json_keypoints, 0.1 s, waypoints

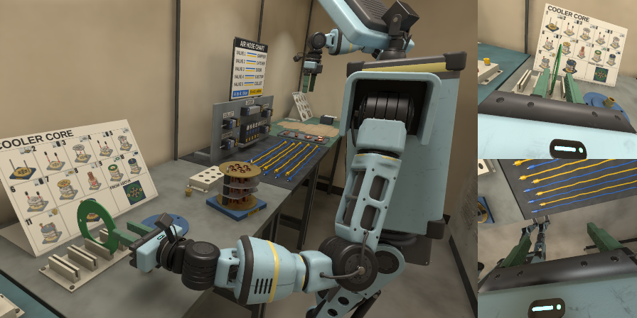R 339 -369 405, 0 0 -100, 0 -100 0, 110. L 478 578 111, 100 -1 0, -1 -100 0, 30. Base. Camera 26 965 493, 41 -86 -32, -89 -45 9
{"right": {"points": [339.0, -368.5, 525.5, 339.3, -303.7, 405.4, 339.0, -433.7, 405.5]}, "left": {"points": [358.0, 579.7, 111.8, 477.7, 553.7, 111.4, 478.2, 603.3, 111.2]}, "base": [0.0, 0.0, 0.000]}

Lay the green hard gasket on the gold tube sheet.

{"right": {"points": [338.4, -368.6, 525.4, 339.0, -303.5, 405.5, 338.8, -433.5, 405.3]}, "left": {"points": [380.4, 581.1, 112.2, 499.8, 553.9, 111.3, 500.8, 603.5, 111.3]}, "base": [0.2, 0.4, 0.000]}
